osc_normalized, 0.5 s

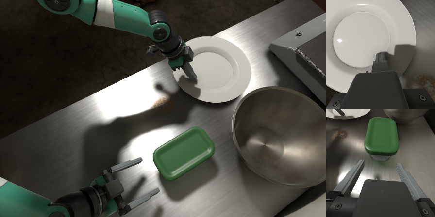R 241 -93 57, 61 55 -57, 67 -74 0, 80. L 323 263 23, 51 2 -86, 4 -100 0, 0. Base. Camera 282 -172 680, -5 41 -91, 98 19 3

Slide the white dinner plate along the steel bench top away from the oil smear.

[0.000, 0.000, 0.000, 0.000, 0.000, 0.000, -1.00, -0.510, -0.419, 0.002, -0.003, 0.086, -0.206, 0.99, 0.000, 0.000, 0.000]
